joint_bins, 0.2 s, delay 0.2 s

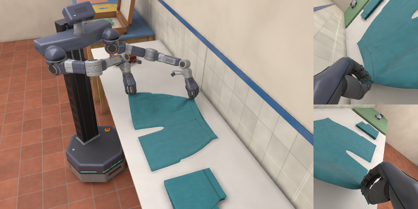R joints -20 103 -105 87 71 -99 132, 403 125 156, 8 5 -100, 90 -44 5, 0, tips 15 44 122, 20 57 125, 4 56 124, -13 52 122, -28 54 109. L joints 54 72 -67 47 83 -59 -45, 646 444 83, 10 8 -99, -89 44 -5, 0, tips 17 -43 122, 22 -58 125, 4 -55 124, -12 -51 122, -28 -53 110. Torso joints 541. Base. Camera 1560 -836 1226, -55 56 -62, 71 71 1

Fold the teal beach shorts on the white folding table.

139 133 136 126 131 132 116 1 128 128 128 128 128 128 128 128 128 128 128 128 128 128 128 125 132 126 126 125 125 132 0 128 128 128 128 128 128 128 128 128 128 128 128 128 128 128 128 128 128 128
